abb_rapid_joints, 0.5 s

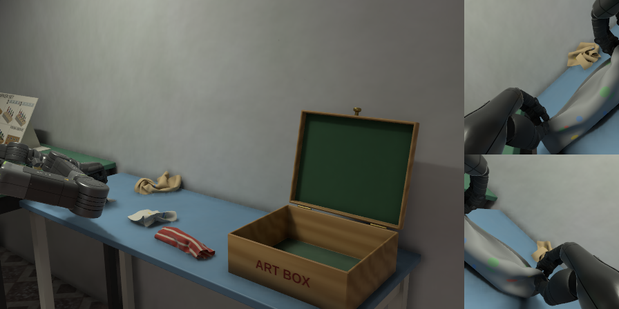R joints 74 35 -77 117 9 -79 71, 573 -73 68, 45 0 -89, 89 14 44, 0, tips 17 45 121, 24 60 125, 6 60 125, -10 42 56, -22 42 51. L joints 74 44 -77 120 11 -73 71, 572 124 65, 45 0 -89, -89 14 -44, 0, tips 17 -46 121, 23 -59 125, 5 -55 124, -10 -43 56, -22 -42 51. Torso joints 172. Base. Camera -429 -1535 615, 75 62 -25, 64 -77 -1
T_ROB_R: MoveAbsJ [74.4,34.6,-76.5,117.1,9.4,-78.8,71.3], vmax, fine, tool0;
T_ROB_R: g_MoveTo 0.0;
T_ROB_R: Set_thumb [16.8,44.8,120.8];
T_ROB_R: Set_index [23.6,59.9,124.6];
T_ROB_R: Set_middle [5.5,59.5,124.6];
T_ROB_R: Set_ring [-10.1,42.5,56.0];
T_ROB_R: Set_little [-21.8,41.6,51.1];
T_ROB_L: MoveAbsJ [74.3,44.0,-76.5,120.2,11.1,-72.7,71.2], vmax, fine, tool0;
T_ROB_L: g_MoveTo 0.0;
T_ROB_L: Set_thumb [17.2,-46.0,121.0];
T_ROB_L: Set_index [23.1,-59.1,124.9];
T_ROB_L: Set_middle [5.5,-55.3,123.9];
T_ROB_L: Set_ring [-10.2,-42.8,55.7];
T_ROB_L: Set_little [-21.9,-41.5,51.1];
Set_torso [172.0];
Set_base [0.0,0.0,0.0];

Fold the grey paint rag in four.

T_ROB_R: MoveAbsJ [70.9,34.9,-78.5,119.3,2.3,-79.6,73.6], vmax, fine, tool0;
T_ROB_R: g_MoveTo 0.5;
T_ROB_R: Set_thumb [16.8,54.9,116.8];
T_ROB_R: Set_index [22.0,51.3,121.3];
T_ROB_R: Set_middle [5.3,52.0,121.3];
T_ROB_R: Set_ring [-10.6,42.0,56.5];
T_ROB_R: Set_little [-21.2,40.9,51.4];
T_ROB_L: MoveAbsJ [70.7,45.2,-77.6,122.7,4.2,-72.8,74.0], vmax, fine, tool0;
T_ROB_L: Set_thumb [17.5,-56.9,116.0];
T_ROB_L: Set_index [22.2,-50.7,121.6];
T_ROB_L: Set_middle [5.4,-49.3,121.1];
T_ROB_L: Set_ring [-10.6,-42.5,55.8];
T_ROB_L: Set_little [-21.5,-41.5,51.1];
Set_base [0.1,0.1,0.0];
